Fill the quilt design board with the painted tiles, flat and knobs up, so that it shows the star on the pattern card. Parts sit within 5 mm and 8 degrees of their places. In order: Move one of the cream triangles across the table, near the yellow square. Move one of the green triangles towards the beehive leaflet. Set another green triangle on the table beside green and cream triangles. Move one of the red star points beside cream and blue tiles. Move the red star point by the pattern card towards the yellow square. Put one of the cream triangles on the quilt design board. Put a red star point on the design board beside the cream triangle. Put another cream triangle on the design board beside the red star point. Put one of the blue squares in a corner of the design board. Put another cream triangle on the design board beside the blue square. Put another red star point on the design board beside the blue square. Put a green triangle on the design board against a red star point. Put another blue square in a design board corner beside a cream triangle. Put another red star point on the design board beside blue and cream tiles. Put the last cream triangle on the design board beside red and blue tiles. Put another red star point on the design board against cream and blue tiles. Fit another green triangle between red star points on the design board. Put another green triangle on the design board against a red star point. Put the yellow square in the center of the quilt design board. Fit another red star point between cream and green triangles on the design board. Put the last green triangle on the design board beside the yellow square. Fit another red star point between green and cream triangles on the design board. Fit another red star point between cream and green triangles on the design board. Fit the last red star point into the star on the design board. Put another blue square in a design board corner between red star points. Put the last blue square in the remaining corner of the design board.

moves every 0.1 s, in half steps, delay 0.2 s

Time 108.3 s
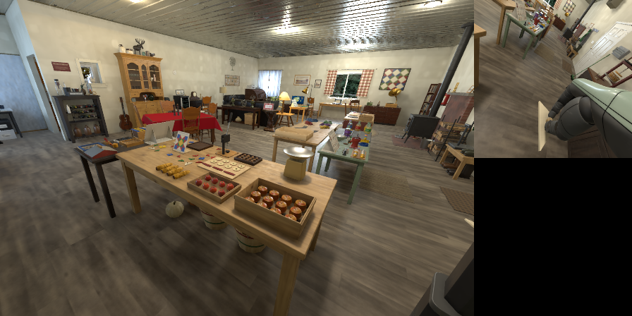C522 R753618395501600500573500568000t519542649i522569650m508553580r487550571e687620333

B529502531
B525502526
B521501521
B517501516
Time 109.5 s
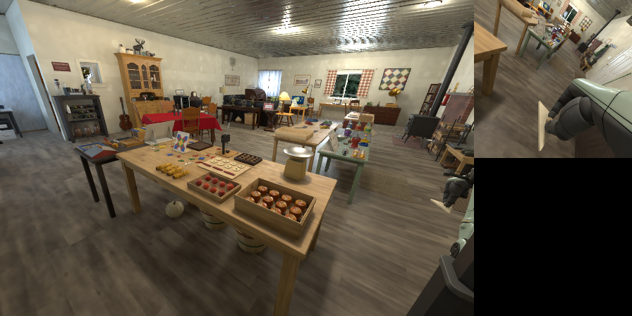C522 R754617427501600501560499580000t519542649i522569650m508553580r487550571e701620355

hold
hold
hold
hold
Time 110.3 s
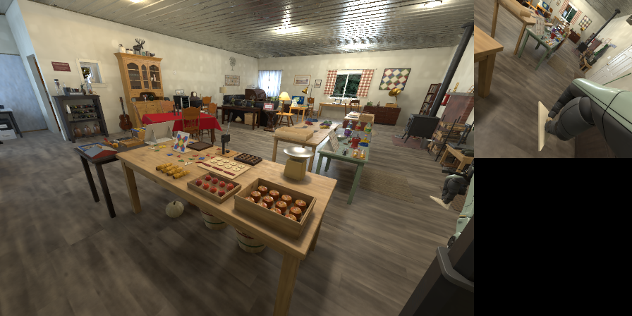C522 R760618432501600500561500579000t519542649i522569650m508553580r487550571e704620358

hold
hold
B501500500
B504500500
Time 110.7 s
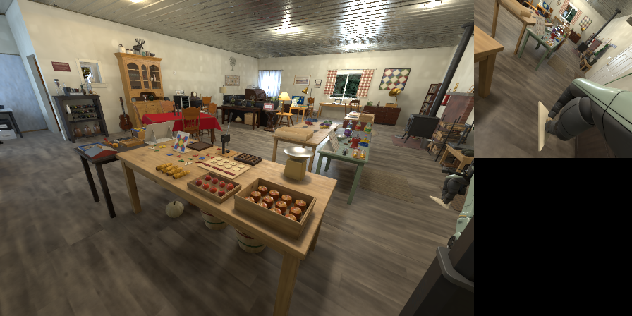C522 R759618432501600500561499579000t519542649i522569650m508553580r487550571e704620358

B508500499
B513500498
B517500498
B522500497
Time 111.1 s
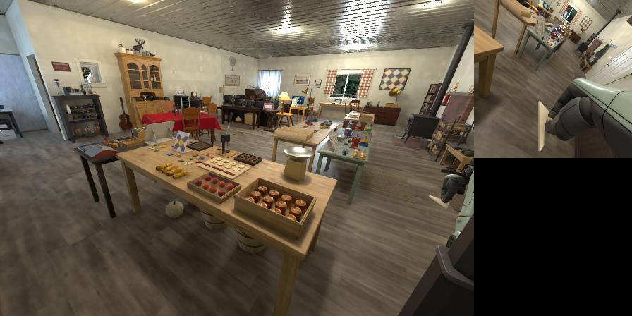C522 R760617434501600500561499580000t519542649i522569650m508553580r487550571e706620361

B526500496
B530500495
B533499495
B537499496
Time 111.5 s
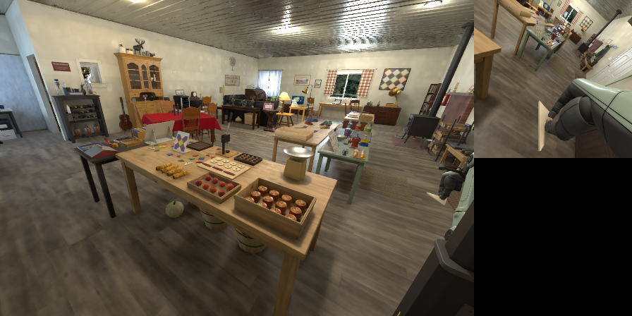C522 R766618442501600500560499580000t519542649i522569650m508553580r487550571e712620370

B541499498
B544499498
B547499498
B551499499
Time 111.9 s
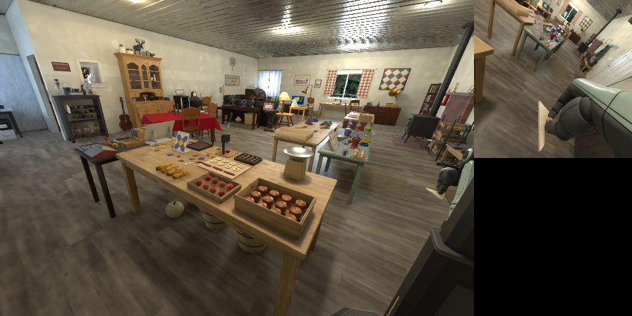C522 R777618455501600500561499579000t519542649i522569650m508553580r487550571e723620384

B554499500
B556499501
B558500502
B560500502
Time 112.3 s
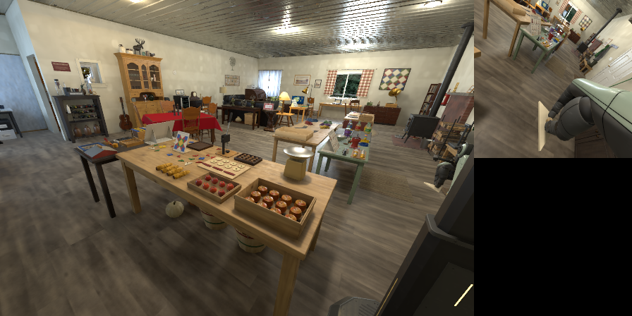C522 R792618473501600500561499579000t519542649i522569650m508553580r487550571e737620402

B562500500
B563499500
B565500500
B566500502
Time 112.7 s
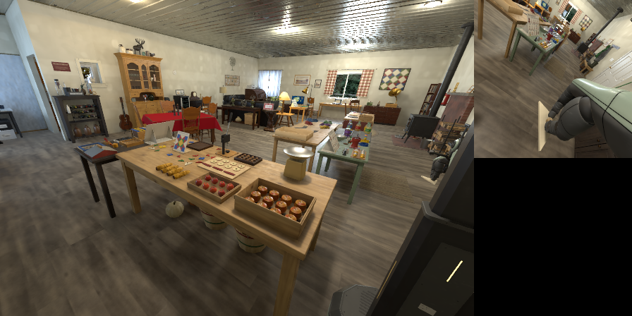C522 R808618494501600500561499579000t519542649i522569650m508553580r487550571e754620423

B567500501
B566500500
B567500500
B567500500
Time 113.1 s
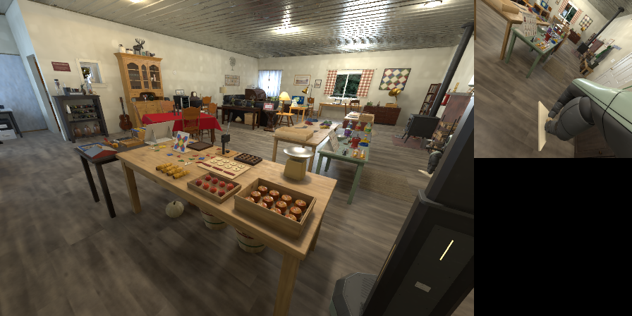C522 R825618518501600500561500579000t519542649i522569650m508553580r487550571e772620447

B566500500
B565500500
B564500500
B563500500
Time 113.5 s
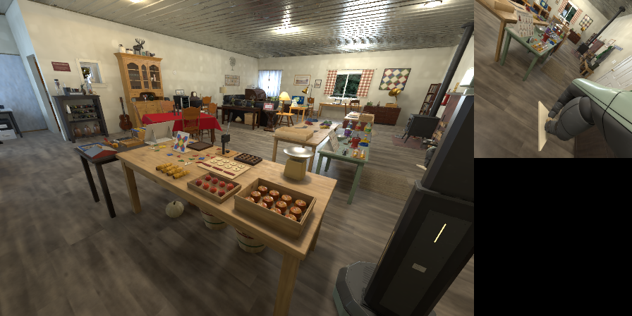C522 R843618541501600500561500579000t519542649i522569650m508553580r487550571e789620470

B561500500
B560500500
B558500500
B555500500
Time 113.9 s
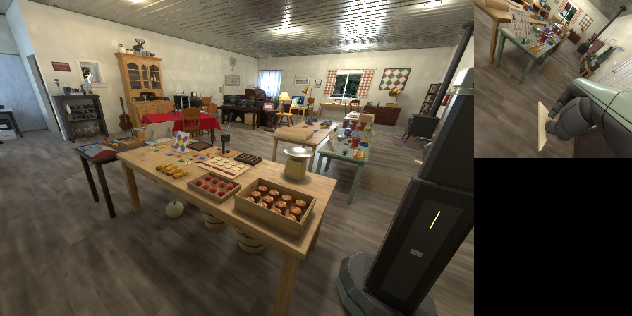C522 R860618563501600500561500579000t519542649i522569650m508553580r487550571e806620491

B552500500
B549500500
B546500500
B543500500
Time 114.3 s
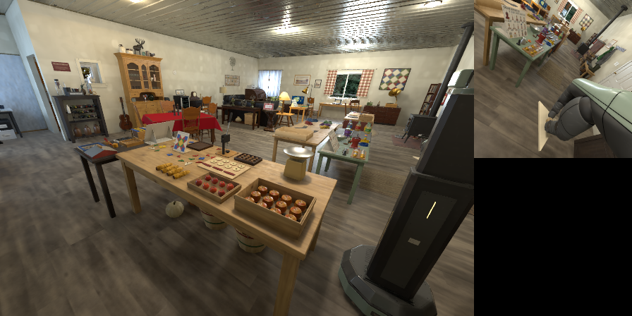C522 R874618582501600500561500579000t519542649i522569650m508553580r487550571e820620510

B539500500
B535500500
B532500500
B528500500
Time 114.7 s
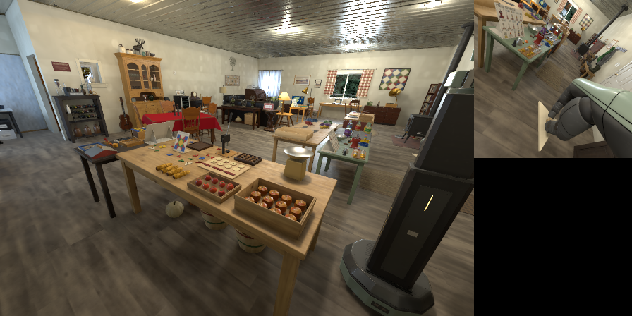C522 R886618596501600500561500579000t519542649i522569650m508553580r487550571e831620524

B524500500
B520500500
B515500500
B511500500
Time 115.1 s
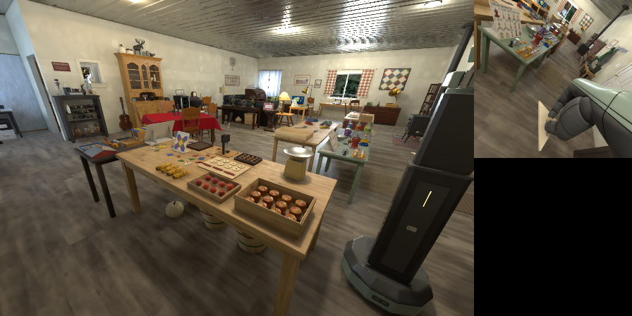C522 R893618606501600500561500579000t519542649i522569650m508553580r487550571e837620532

B506500500
B503500501
B503500503
B506500507
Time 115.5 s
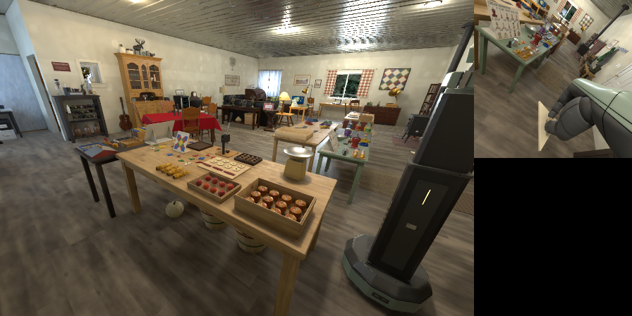C522 R895618609501600500561500579000t519542649i522569650m508553580r487550571e839620535

B510500512
B514500517
B518500522
B522500526
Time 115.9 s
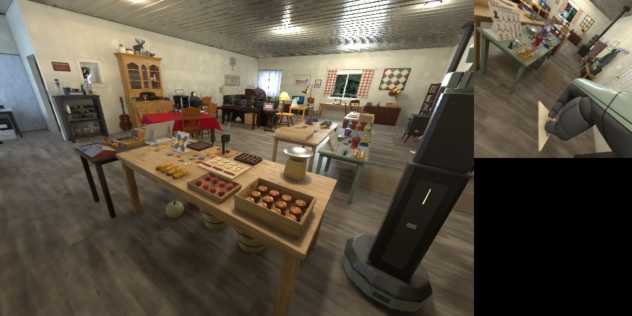C522 R895618613501600500559499581000t519542649i522569650m508553580r487550571e841620539

B526500531
R499500503 B530501536
B534501540
B537501542
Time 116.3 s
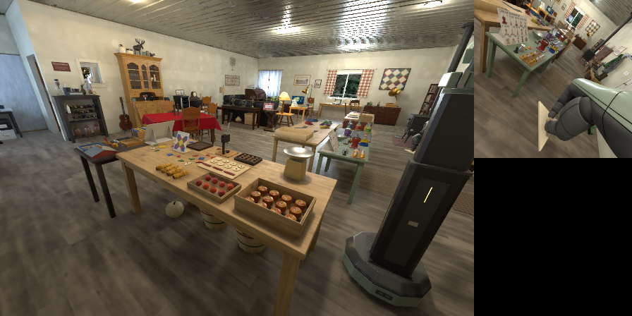C522 R892618627501600500552499585000t519542649i522569650m508553580r487550571e846620549

B540501546
B543502550
B546502554
B549502556
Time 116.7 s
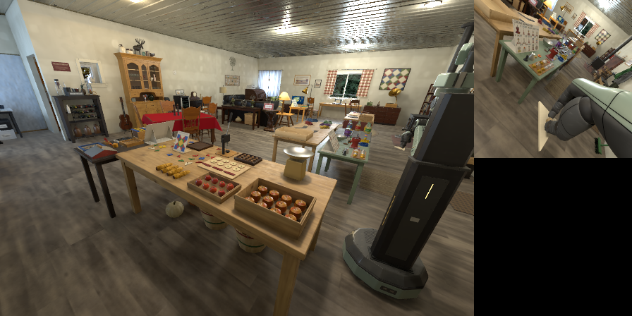C522 R886618649501600500540499592000t519542649i522569650m508553580r487550571e851620566

B551503559
B553503562
R498500501 B555503562
B557503565
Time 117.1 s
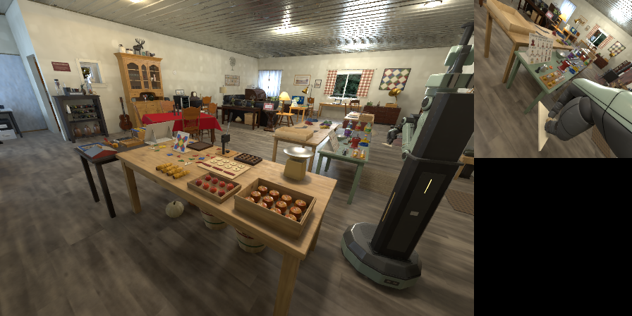C522 R874618676501600500523499597000t519542649i522569650m508553580r487550571e853620589

B558504568
B559504569
B561504568
B561504568
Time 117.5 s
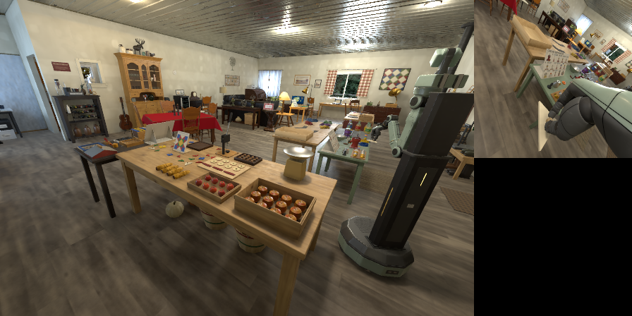C522 R854618704501600500503500600000t519542649i522569650m508553580r487550571e852620615

B561504570
B561504570
B561504569
B561504569
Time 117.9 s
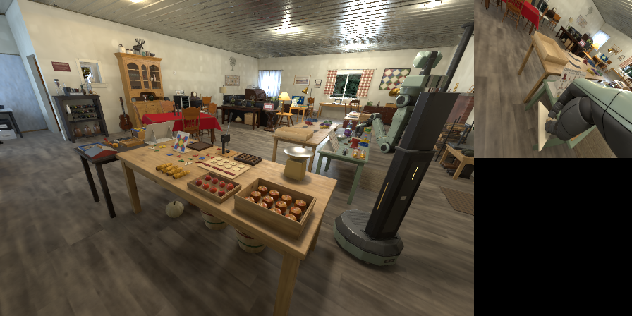C522 R828618729501600501481500598000t519542649i522569650m508553580r487550571e844620641

B560504568
B558504567
B557504565
B555504562
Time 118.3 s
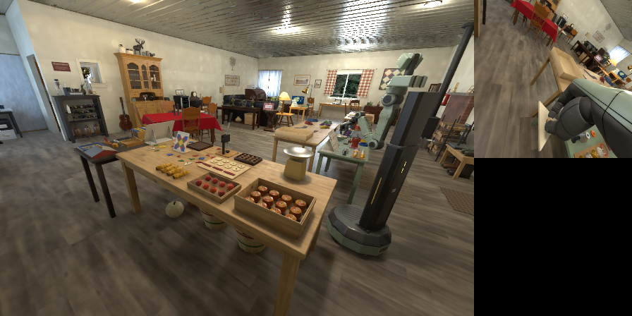C522 R796618747500600501461500592000t519542649i522569650m508553580r487550571e831620665

B554504560
B552504558
B549503554
B546503551
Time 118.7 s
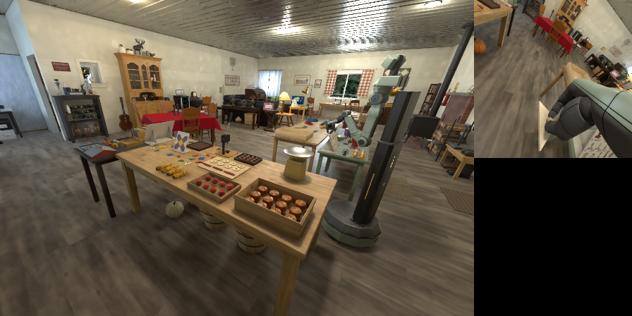C522 R765618757500600501444500583000t519542649i522569650m508553580r487550571e816620683

B544503550
B541503546
B538502541
B534502537
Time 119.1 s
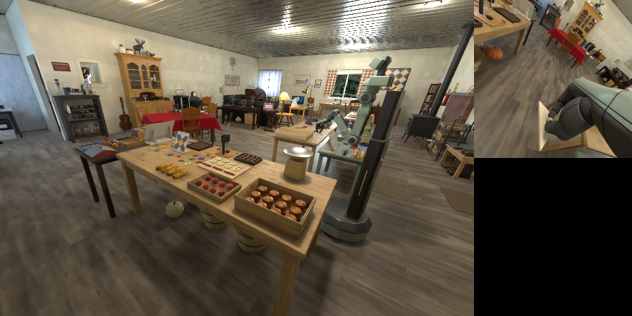C522 R738618761500600501431500572000t519542649i522569650m508553580r487550571e800620696

B530502534
B527502529
B523501523
B519501518
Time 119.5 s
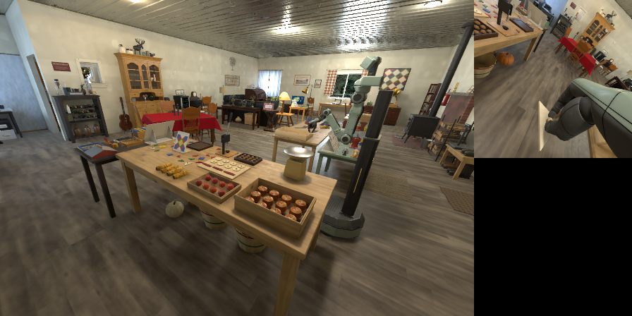C522 R718618761500600501423500564000t519542649i522569650m508553580r487550571e788620704

R503500501 B515501516
B512501512
B508501507
B503501504
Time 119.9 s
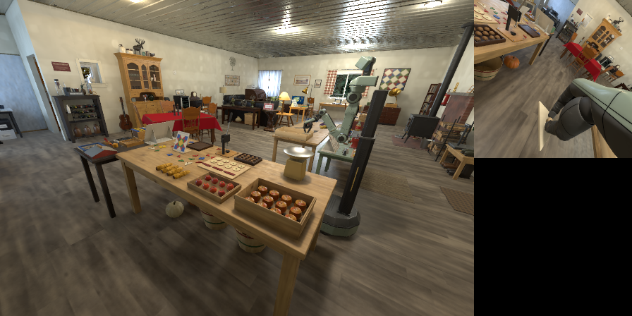C522 R707618761500600501419500559000t519542649i522569650m508553580r487550571e782620707

B501501502
B503501503
B506501502
B509501500
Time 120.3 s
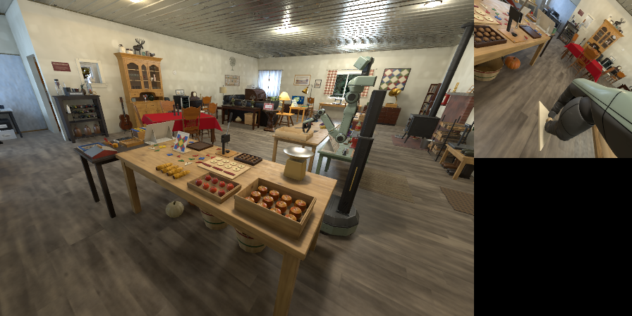C522 R706618761500600501419500558000t519542649i522569650m508553580r487550571e781620708

B512501499
B515501498
B518501496
B521501495
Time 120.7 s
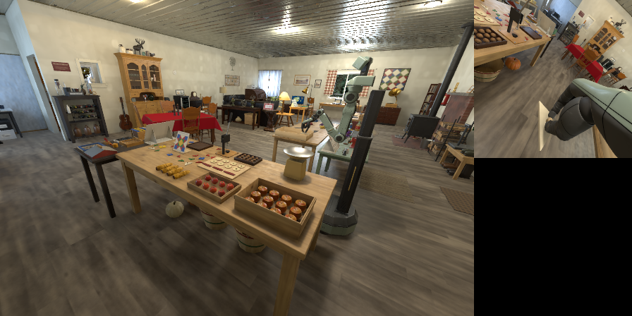C522 R701618763500600501418499557000t519542649i522569650m508553580r487550571e777620710

B524500493
B526500492
B529500491
B531500491
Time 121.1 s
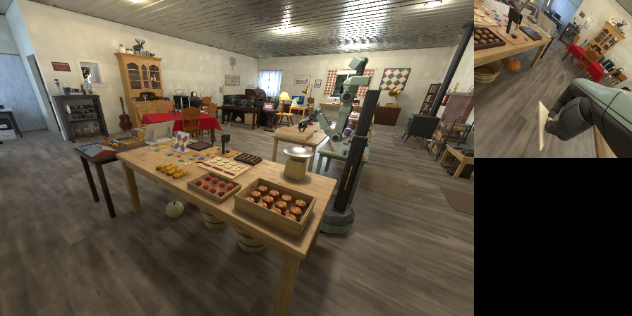C522 R693618767500600501418499557000t519542649i522569650m508553580r487550571e768620716

B534499491
B537499491
B539499493
B541499494
